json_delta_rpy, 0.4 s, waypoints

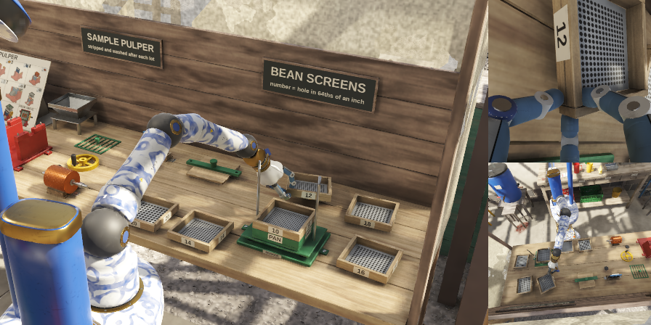R 720 -312 865, 39 -49 -78, -37 -86 36, 15, tips 0 -15 145, 14 8 145, -13 8 144. Base. Camera -932 -564 1859, 86 21 -47, 25 -97 3

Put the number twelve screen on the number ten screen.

{"arm": {"position": {"x": -0.9, "y": 0.0, "z": 5.4}, "rotation": {"roll": -0.2, "pitch": -0.2, "yaw": -0.5}, "grip": 0.00, "thumb": {"thumb_x": 0.0, "thumb_y": 12.8, "thumb_z": -6.1}, "index": {"index_x": -19.8, "index_y": -9.5, "index_z": -12.6}, "middle": {"middle_x": 16.4, "middle_y": -9.7, "middle_z": -9.5}}, "base": {"forward": -0.1, "left": -0.2, "turn_left": 0.0}}
